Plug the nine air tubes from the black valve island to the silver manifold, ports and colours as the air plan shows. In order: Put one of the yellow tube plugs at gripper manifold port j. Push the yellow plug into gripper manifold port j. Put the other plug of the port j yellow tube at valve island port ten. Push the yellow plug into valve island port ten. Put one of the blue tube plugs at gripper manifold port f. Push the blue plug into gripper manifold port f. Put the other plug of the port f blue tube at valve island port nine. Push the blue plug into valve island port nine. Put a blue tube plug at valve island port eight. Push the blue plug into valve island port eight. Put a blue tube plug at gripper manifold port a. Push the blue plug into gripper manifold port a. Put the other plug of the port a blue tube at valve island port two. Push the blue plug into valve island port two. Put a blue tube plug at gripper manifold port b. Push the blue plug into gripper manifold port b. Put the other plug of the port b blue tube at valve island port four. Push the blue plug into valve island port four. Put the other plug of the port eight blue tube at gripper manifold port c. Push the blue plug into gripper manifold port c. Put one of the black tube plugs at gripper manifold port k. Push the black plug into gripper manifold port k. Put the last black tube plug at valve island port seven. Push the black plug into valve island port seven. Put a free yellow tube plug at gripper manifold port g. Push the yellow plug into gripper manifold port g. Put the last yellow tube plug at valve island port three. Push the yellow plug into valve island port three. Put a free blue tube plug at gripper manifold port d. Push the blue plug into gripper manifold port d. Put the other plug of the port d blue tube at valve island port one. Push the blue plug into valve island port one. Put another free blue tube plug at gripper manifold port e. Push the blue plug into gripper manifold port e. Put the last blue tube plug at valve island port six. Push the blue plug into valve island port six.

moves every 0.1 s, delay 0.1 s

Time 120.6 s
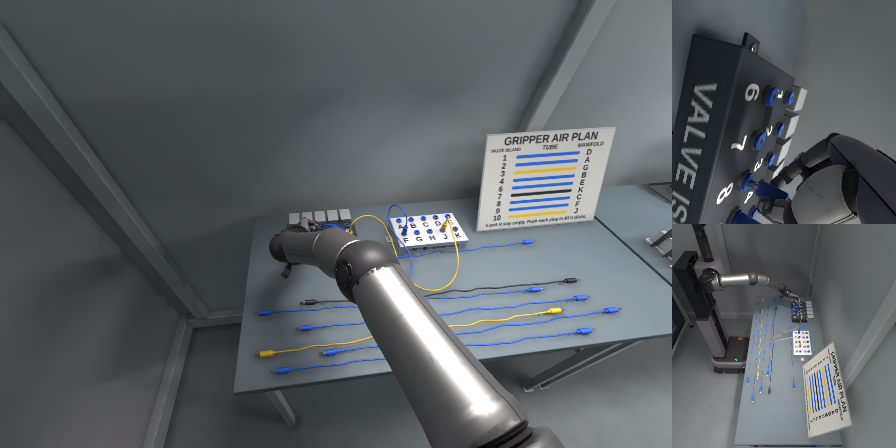C546 R487651386570561536453502588003t513527604i513550605m506538555r492535549e510580304

hold
Rt501507499i501493498
Rt501508498i501491497
Rt501511497i502489496m500500499r500500499
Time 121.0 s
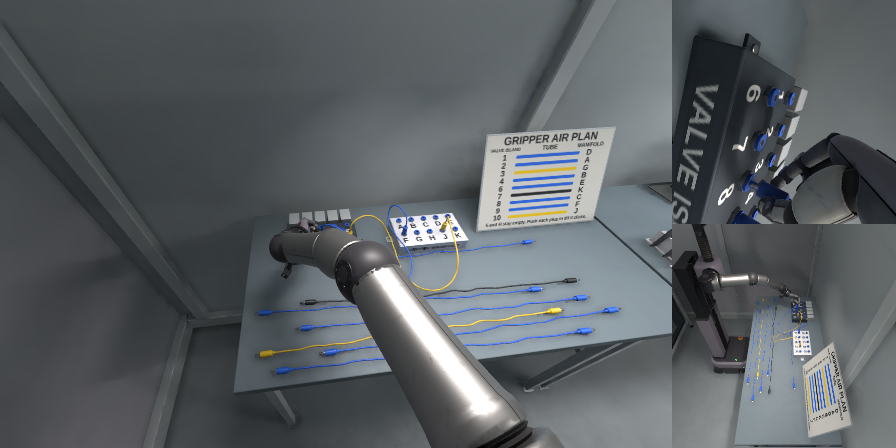C546 R487651386570561536453502588003t513528604i513550605m506538555r492535549e510580304

Rt502517494i503483493
R500501499t503521492i504479491m500500498
R500503499t503522491i504478490
R500505499r500501499
R500507499
